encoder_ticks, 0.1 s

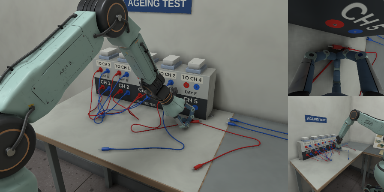R joints -2 44 92 99 -24 -4, 633 -76 6, 48 -38 -79, -25 -92 30, 1, tips 0 -7 133, 7 4 134, -6 7 133. Torso joints 218. Base. Camera -153 -468 546, 71 56 -43, 61 -79 -3
2024,2551,3091,3171,1773,2000,1,0,-7,133,7,4,134,-6,7,133,218,0,0,2048

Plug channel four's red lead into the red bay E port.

2025,2559,3087,3157,1773,2013,0,0,-3,133,2,1,132,-6,3,132,218,0,0,2048
